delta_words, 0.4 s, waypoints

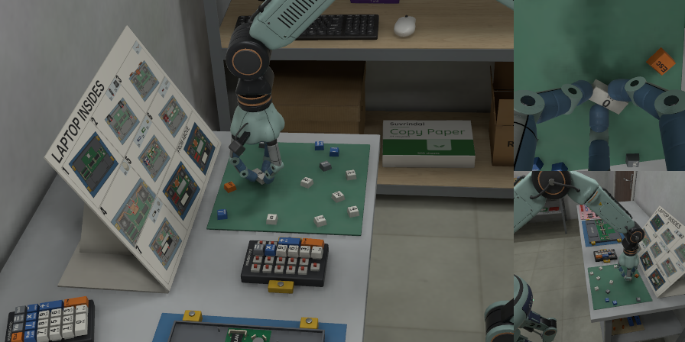R -68 926 1262, 0 100 0, -61 0 79, 16, tips 0 -15 147, 15 9 146, -13 7 147. Base. Camera 960, -5 59 81, 100 8 0

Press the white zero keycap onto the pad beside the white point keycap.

R right 11 up 28 near 33 tipnear 1 ccw 18 tipright 1 close 15t500502500i497499499m503498499 B500500500
